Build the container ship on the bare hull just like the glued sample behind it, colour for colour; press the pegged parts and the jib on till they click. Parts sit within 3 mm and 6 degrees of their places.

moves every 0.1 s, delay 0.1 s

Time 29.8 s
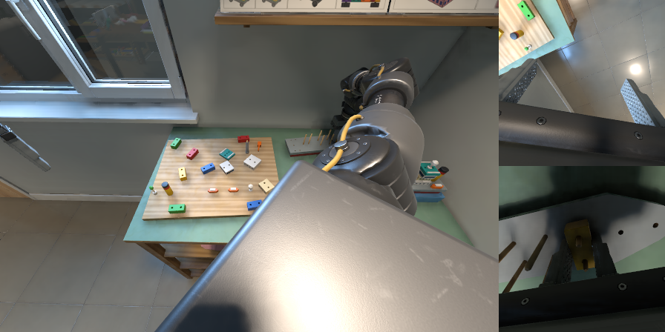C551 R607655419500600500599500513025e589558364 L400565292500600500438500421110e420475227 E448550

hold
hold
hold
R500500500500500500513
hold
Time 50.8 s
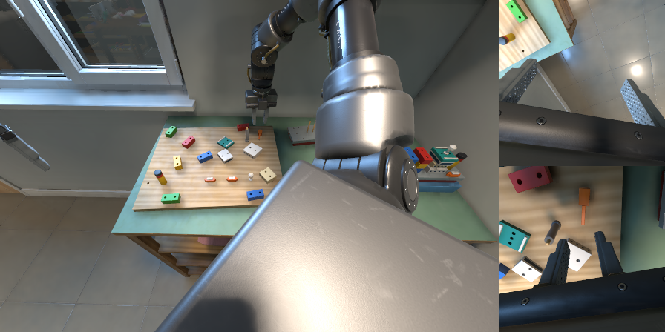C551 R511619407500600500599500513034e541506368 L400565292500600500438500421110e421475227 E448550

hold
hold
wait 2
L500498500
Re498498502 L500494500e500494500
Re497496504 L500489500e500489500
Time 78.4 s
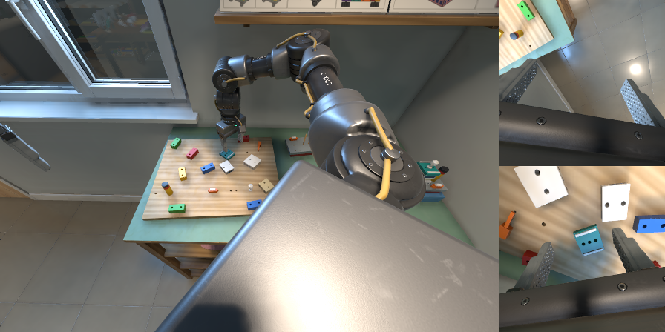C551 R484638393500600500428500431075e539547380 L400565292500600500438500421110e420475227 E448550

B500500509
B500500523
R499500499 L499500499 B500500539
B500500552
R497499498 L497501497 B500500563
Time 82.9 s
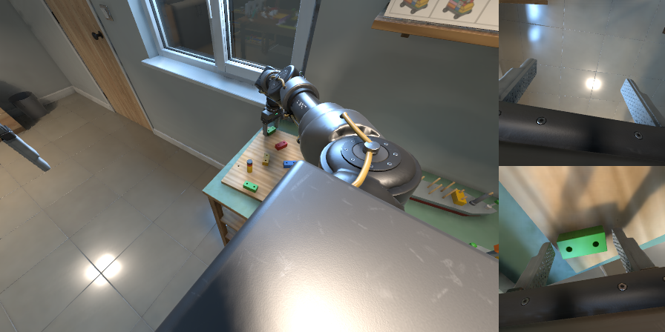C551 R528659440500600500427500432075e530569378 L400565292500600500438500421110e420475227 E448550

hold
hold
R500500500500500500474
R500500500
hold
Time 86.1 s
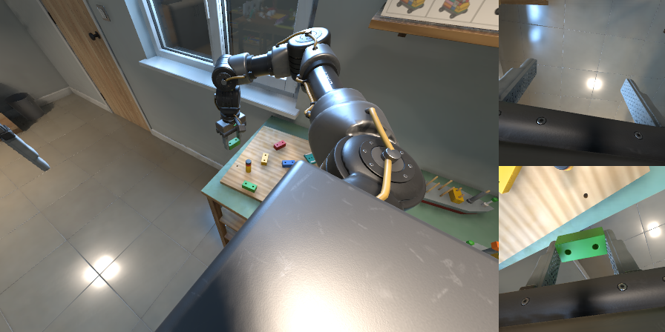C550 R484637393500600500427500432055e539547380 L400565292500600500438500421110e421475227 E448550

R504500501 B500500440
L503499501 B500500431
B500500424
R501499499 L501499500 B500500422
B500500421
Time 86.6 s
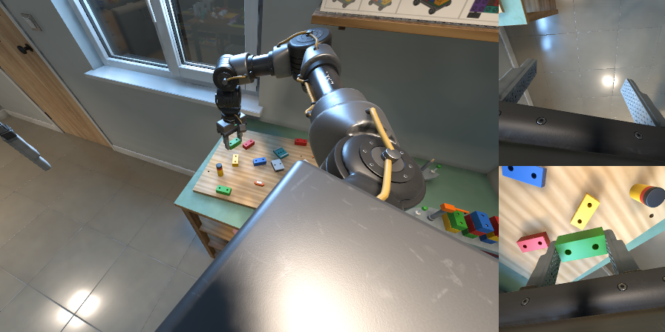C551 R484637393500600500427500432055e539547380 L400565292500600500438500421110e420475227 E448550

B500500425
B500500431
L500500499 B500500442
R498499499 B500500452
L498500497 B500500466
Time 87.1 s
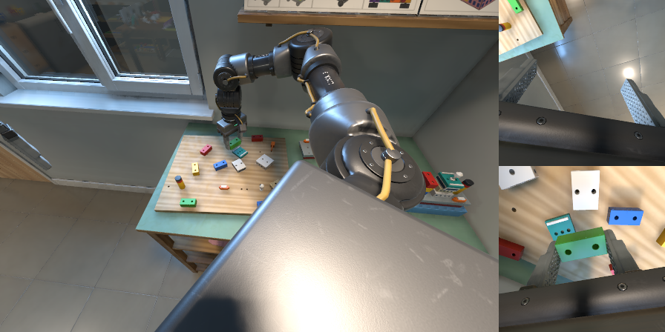C551 R484637393500600500427500432055e539547379 L400565292500600500438500421110e420475227 E448550

B500500481
R498500499
R497500499 L498500498
hold
hold
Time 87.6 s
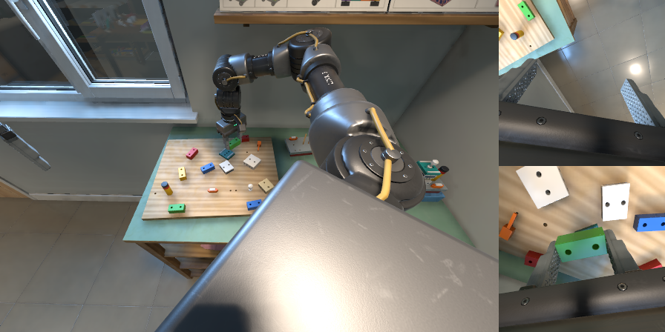C551 R484637393500600500427500432055e539547380 L400565292500600500438500421110e420475227 E448550

hold
hold
R511499502500499500500e508497499
R524499505500497500500e522493499
R544497509500493500500e541493497
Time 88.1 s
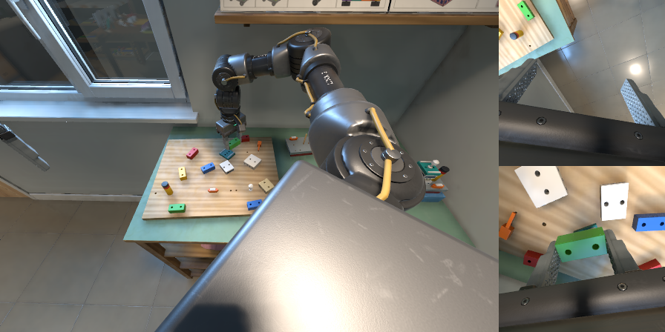C551 R484637393500600500427500432055e539546380 L400565292500600500438500421110e420475227 E448550

R560496512500490500500
R572498514500487500500
R576497516500485500500
R578497517500483500500
R578496516500481499500
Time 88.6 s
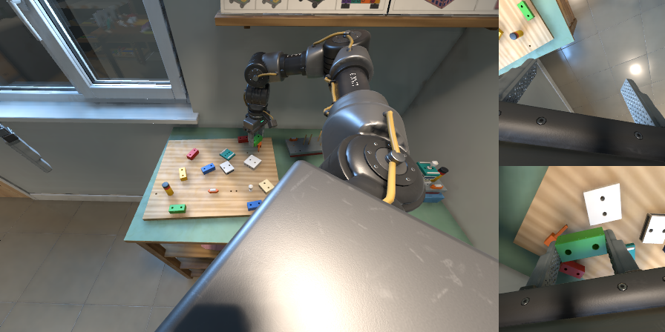C551 R511637399500600500439500421055e563547376 L400566292500600500438500421110e420476227 E448550

R577496515500480499500
R576496515500480499500
R571497515500481500500e540515477
R564499514501483500500
R561499513501483499500
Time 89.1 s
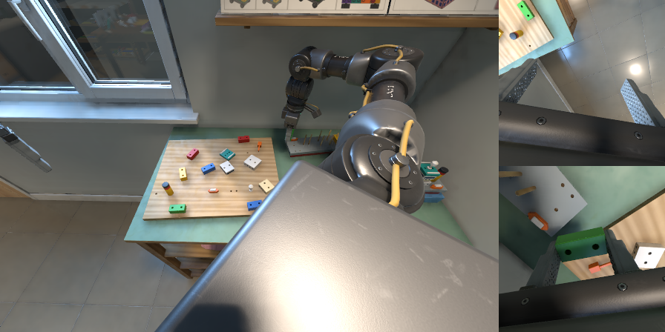C550 R547635406499600499467499406055e588552365 L400566292500600500438500421110e420475227 E448550

R566499514501482499500e521500484 Le499500500
R573499515500482499500e518495486
R578500516500482499500e513490490
R579500517501483499500e505489496 Le499500500
R573503517501485499500e497492503
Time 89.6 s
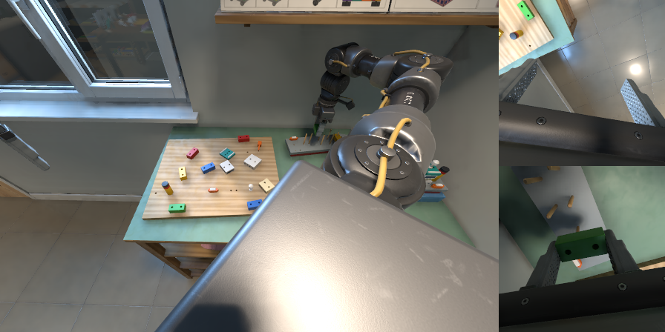C551 R575634412500600499491499400055e598552358 L400565292500600500438500421110e420475227 E448550

R564506515501488499500
R548510512501492500500
R531511508501495499500
R515508504
R504503502500499499500
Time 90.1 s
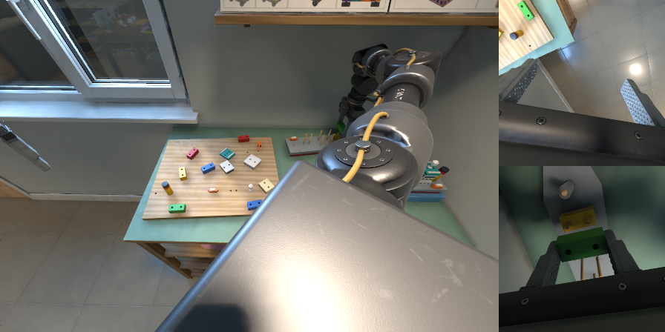C551 R606637418499600500511500401055e594552361 L400565292500600500438500421110e420475227 E448550

hold
hold
hold
R499508501
R499515501500499500500
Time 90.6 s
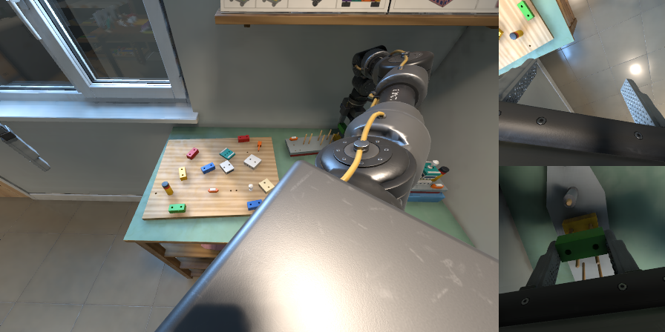C551 R608638419500600500512500401055e592553362 L400565292500600500438500421110e420475227 E448550

R499518501
R499515500
R500512500
R500511499
R500512499
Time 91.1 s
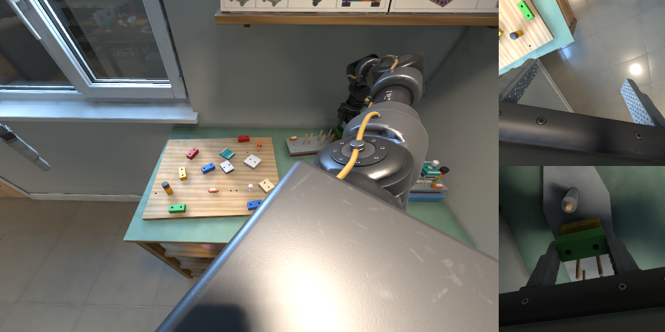C551 R607645419500600500513500401055e591555363 L400565292500600500438500421110e420475227 E448550

R500512500
R500509500
hold
hold
hold
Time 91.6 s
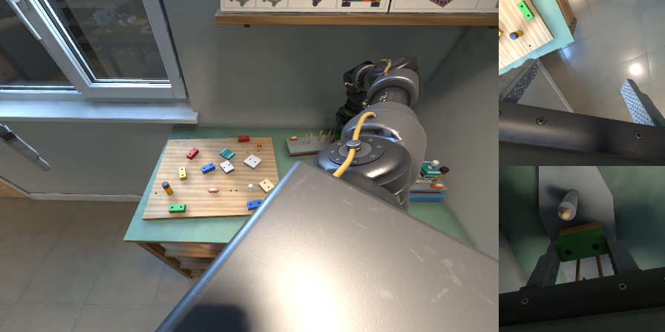C551 R607650419500600500513500401055e590556363 L400565292500600500438500421110e420475227 E448550

R500500500500500500521
hold
hold
hold
hold
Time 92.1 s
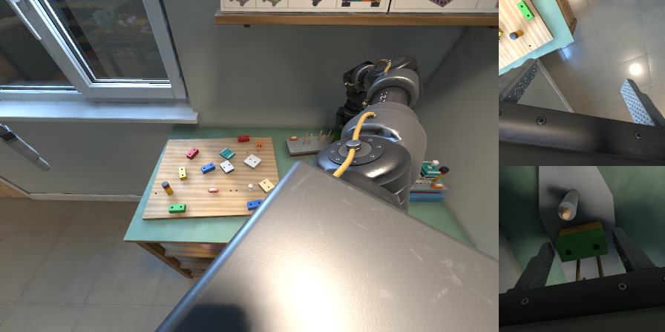C551 R607650419500600500513500401076e590556363 L400565292500600500438500421110e420475227 E448550

hold
R500493500
R500482500
R499468499
R496457497
R487458493500498501500
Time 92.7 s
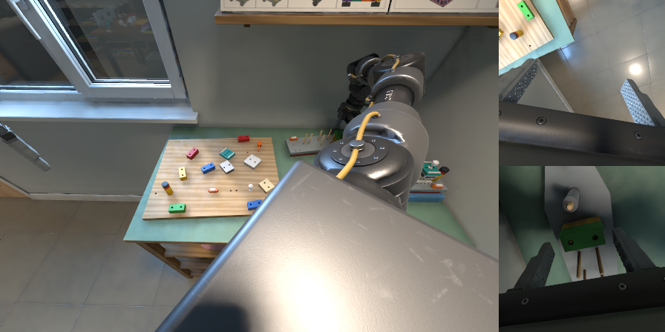C551 R607642419500600500513500401076e591554362 L400565292500600500438500421110e420475227 E448550

R474470486501496502500
R458486479502493504500
R444496472503490507500e531483470
R433501466502487508500
R428503462501485506500
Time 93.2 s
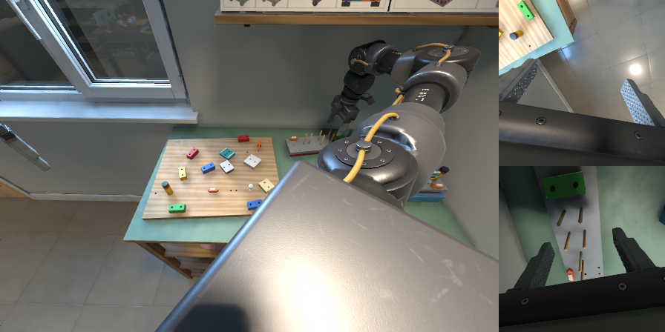C551 R590632411495600503523504403076e603547353 L400565292500600500438500421110e420475227 E448550

R425505461501484504500
R425507462500483503500
R426507462500481502500
R426508462500480501500
R427509461500479500500
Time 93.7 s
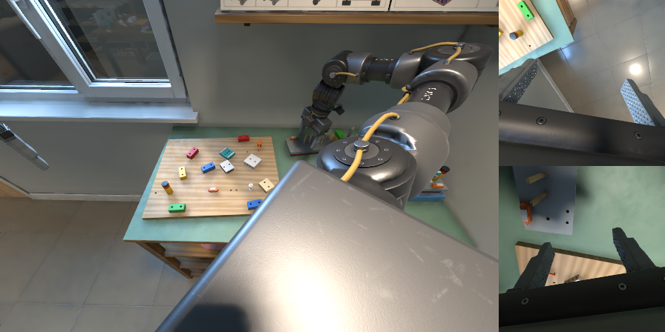C551 R557634394490599503548507413076e605545351 L400564292500600500438500421110e420475227 E448550

R427509461499479500500
R427509461499478501500
R428509462499478501500
R428509462499478501500e446519534
R428508462499478500500e437518534
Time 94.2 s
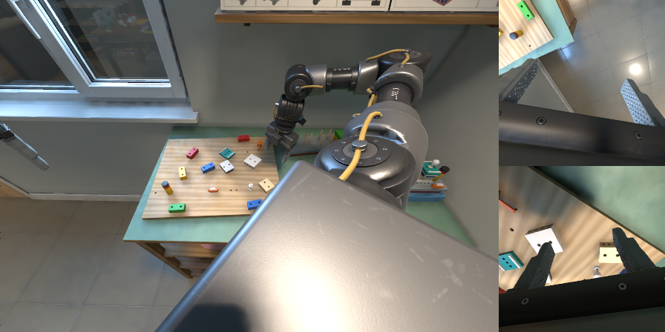C551 R523638376489599499575507434076e590552364 L400564292500600500438500421110e420475227 E448550

R428508462500478500500e429517531
R429509462500478499500e418511528
R429509461500479497500e408499524
R430509463502480496500e398487517
R430509464504480495500e389483506
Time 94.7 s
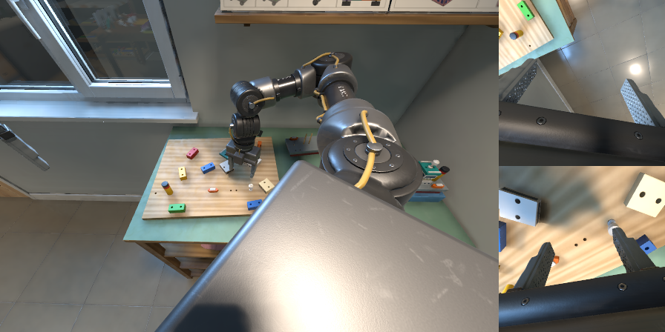C551 R490642359493600495593505464076e555558378 L400564292500600500438500421110e420475227 E448550

R430509464504481495500e389483494
R430510464504482496500e395491483
R430510463503484498500e409500476
R431508464501485499500e421506471
R433508464500487500500e429506467
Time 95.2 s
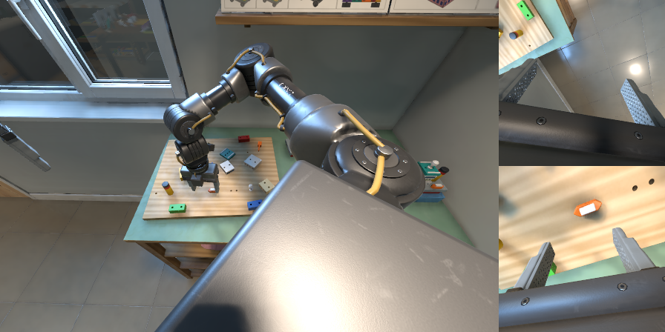C551 R457648342500600500600500492076e506554375 L400565292500600500438500421110e420476227 E448550

R440506469500489500500
R454505475500493501500
R469503484500496501500
R486502492500498501500
R496500498
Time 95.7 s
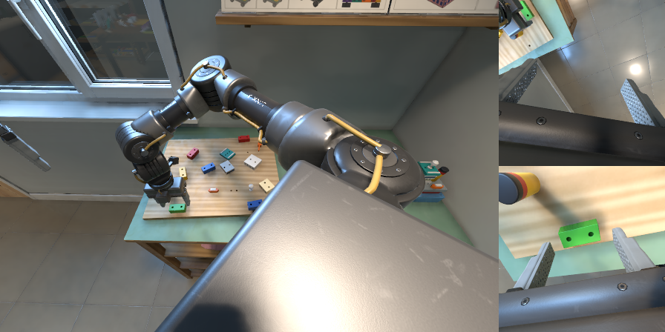C550 R435651331501600500600499506076e481556362 L400565292500600500438500421110e420475227 E448550

hold
hold
hold
hold
R500511500
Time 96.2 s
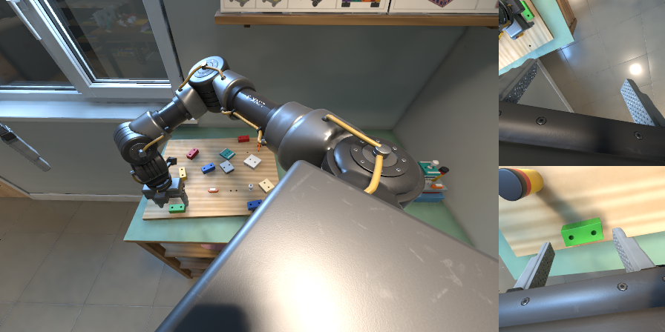C551 R434650330500600500600500506076e480556361 L400565292500600500438500421110e420475227 E448550

R501521500
R501526500
R500521500
R500512500
hold
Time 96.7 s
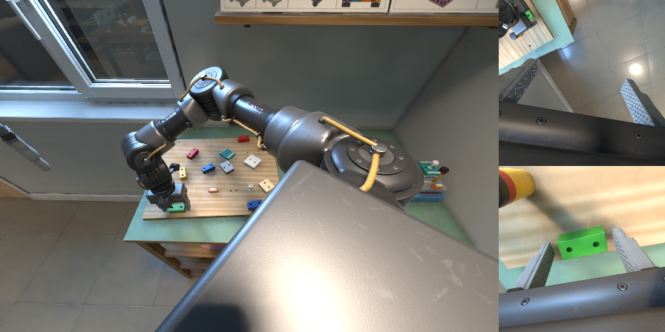C551 R434659330500600500600500506076e479562360 L400565292500600500438500421110e420475227 E448550

R500500500
hold
R500500500
hold
R500500500500499500473
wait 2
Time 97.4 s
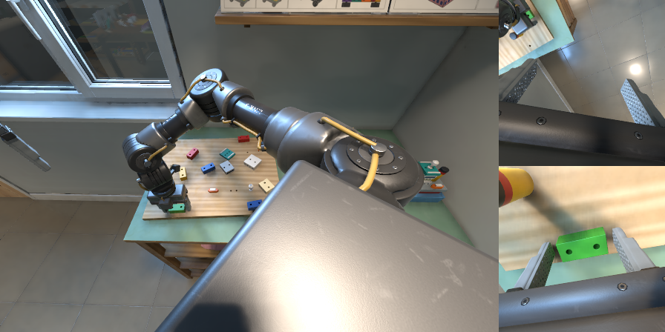C551 R434660330500600500600500506076e479563360 L400565292500600500438500421110e420475227 E448550

hold
hold
hold
R500498500500500500494
R501489500
R503478501500501500500
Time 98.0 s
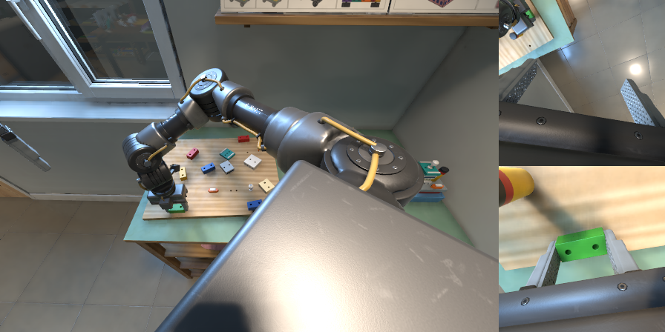C551 R434660330500600500600500507055e479563360 L400565292500600500438500421110e420475227 E448550

R511472505500502500500
R522473512500504500500
R540480521500507500500
R554486530500511500500e551488530
R565491535500514499500e564490532 Le500500500
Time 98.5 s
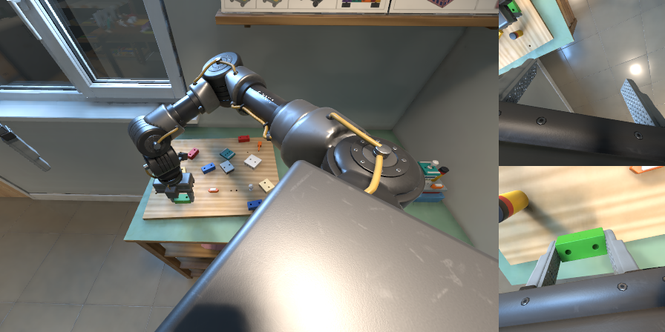C550 R444648336499600500600501501055e488556366 L400565292500600500438500421110e420475227 E448550

R568492537499515499500e571491529
R569492537499517499500e576494525
R569492537500518499500e580495518
R568491536500519500500e582494513
R569492536500520500500e583494505 Le499498501
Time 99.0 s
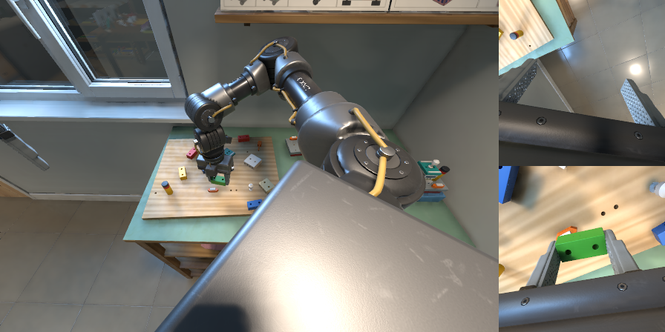C551 R476644353500600500597500474055e521551379 L400564292500600500438500421110e420475227 E448550

R569492537500521500500
R569492537500522499500
R568491537500522499500
R568492537500522499500
R568492537501523500500
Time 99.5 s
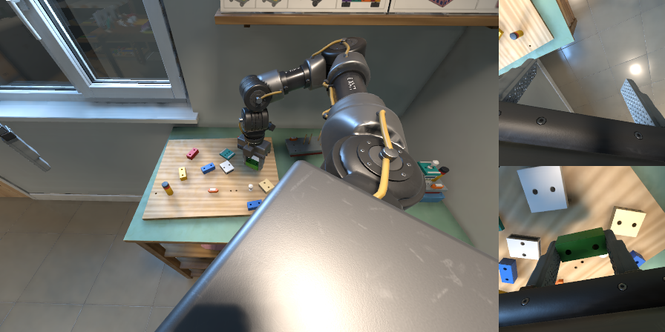C551 R508641370500600499582500443055e560550377 L400565292500600500438500421110e419476227 E448550

R568492537501523500500
R569491537500523499500
R569491537500522499500
R568492537500521499500e539507472
R569492537501521499500e533506475
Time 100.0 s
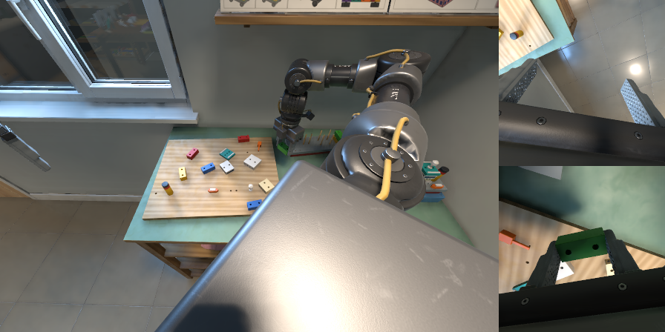C551 R540637387500600499556500417055e589552364 L400565292500600500438500421110e419475227 E448550

R568493537501520499500e526503479
R568495537501519500500e517495485 Le501499500
R569498538500517499500e510489492
R569499538501516499500e502486498 Le501500501
R565500537501514499500e494487505 Le500500500
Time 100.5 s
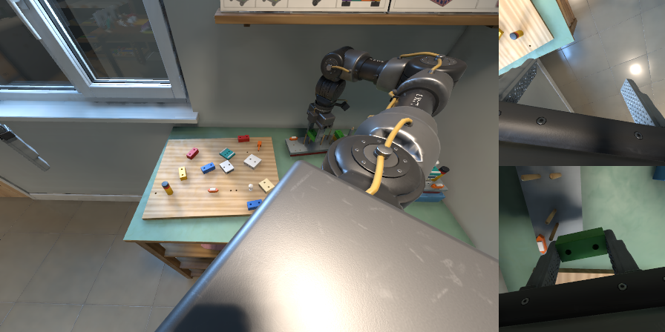C551 R572634404499600499529499404055e601552355 L400565292500600500438500421110e420475227 E448550

R560501535501512499500e488491510
R547503528501508499500
R534505520501505499500
R517504511
R506502505
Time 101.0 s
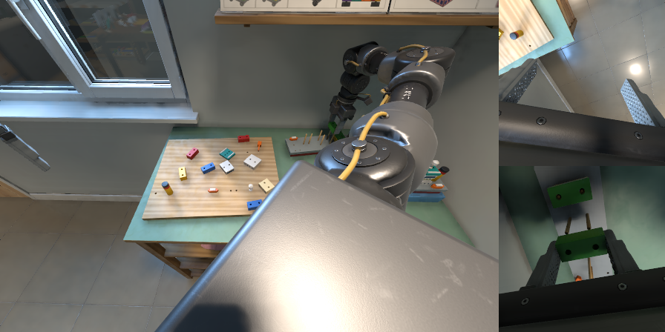C551 R596635417499600500513500401055e597549358 L400565292500600500438500421110e420475227 E448550

hold
hold
hold
hold
hold
R500501500500501500500
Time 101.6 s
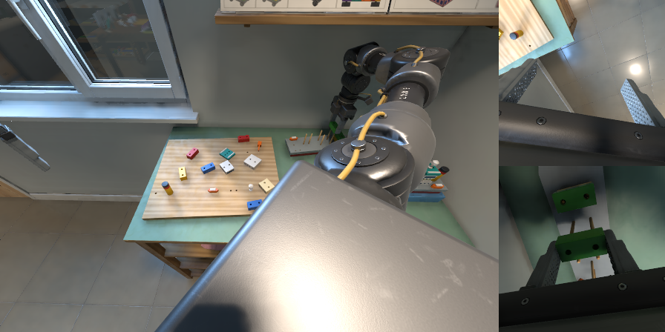C551 R596635418500600500513500401055e596550359 L400565292500600500438500421110e420475227 E448550

R500501500
hold
hold
R499505500500499500500
R499510499
R499512499
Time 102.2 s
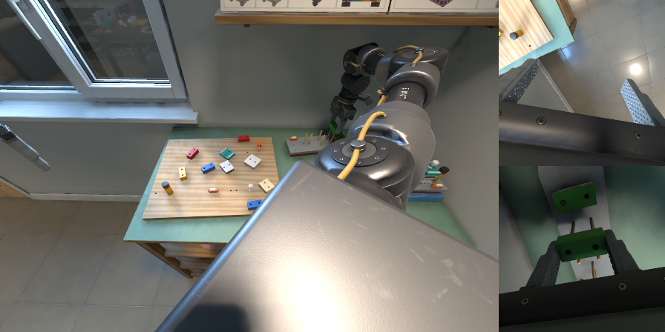C551 R596636418500600500513500401055e595550360 L400565292500600500438500421110e420475227 E448550

R500512499
R500516500
R500523500
R500528500
R500531500
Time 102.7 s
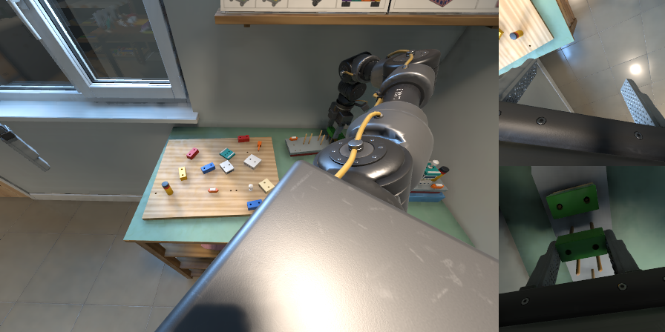C551 R596644418500600500513500401055e594552361 L400565292500600500438500421110e420475227 E448550

R500527500
R500520500
hold
R500503500
hold
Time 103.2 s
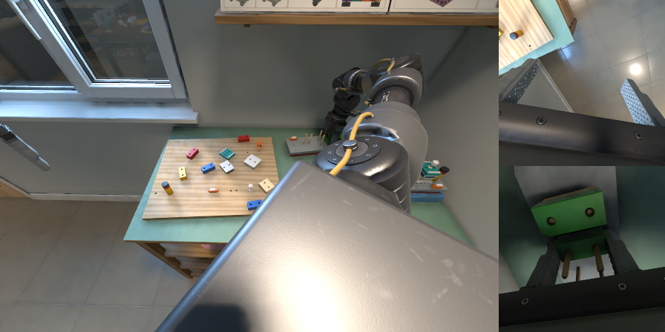C551 R596655418500600500513500401055e591555363 L400565292500600500438500421110e420475227 E448550

hold
R500500500500500500521
hold
hold
hold
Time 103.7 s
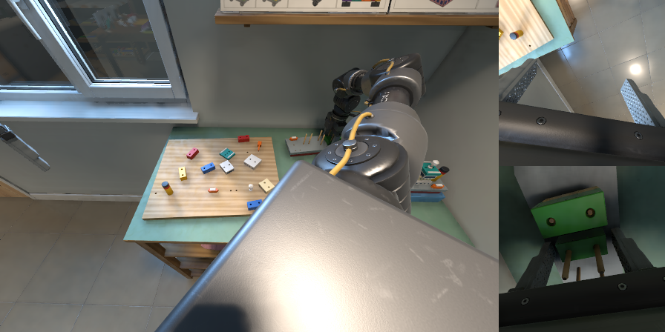C551 R596655418500600500513500401076e591555363 L400565292500600500438500421110e420475227 E448550

R500497499
R500488499
R499475500
R498460500
R495452499
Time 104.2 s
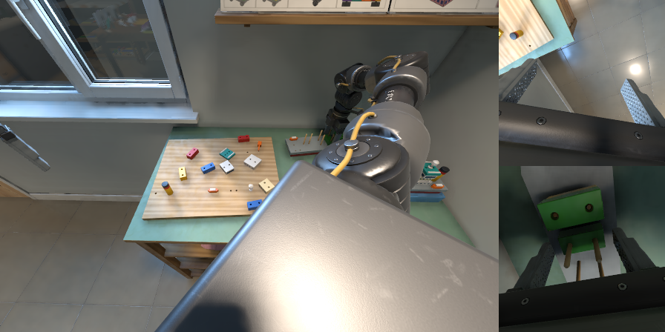C551 R596649418500600500513500401076e592554362 L400565292500600500438500421110e420475227 E448550

R483458497500501501500
R467472496500502502500
R446486494501504505500
R431494493501505508500
R421498492501507509500
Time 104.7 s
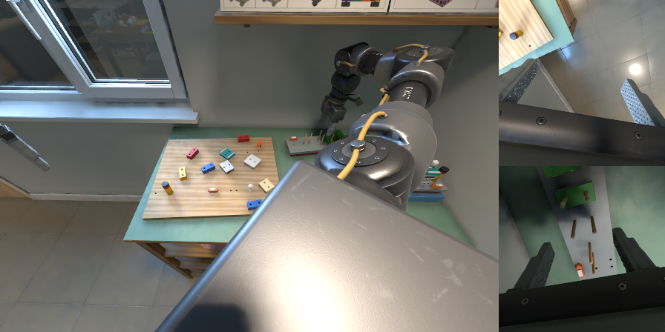C551 R582635416496600502510502401076e596549359 L400565292500600500438500421110e420475227 E448550

R419500491499508507500
R418502490498509504500
R418505490497509502500
R418507490497509501500
R420509491496509501500
